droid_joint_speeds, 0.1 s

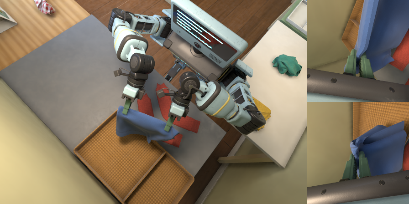R joints 154 22 -87 82 -95 75 -43, 642 -46 337, 65 22 -72, -69 -23 -69, 7. L joints 156 24 -85 95 76 -104 -7, 580 128 337, 66 22 -72, -69 -21 -70, 9. Torso joints 294. Base. Camera 798 105 1041, -35 -12 -93, -64 76 14

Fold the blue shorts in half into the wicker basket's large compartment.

[-0.03, -0.01, -0.10, -0.06, -0.33, -0.17, 0.21, 0.96, -0.10, -0.03, -0.06, -0.19, -0.36, 0.36, -0.32, 0.96, 0.000, 0.000, 0.000, 0.00]
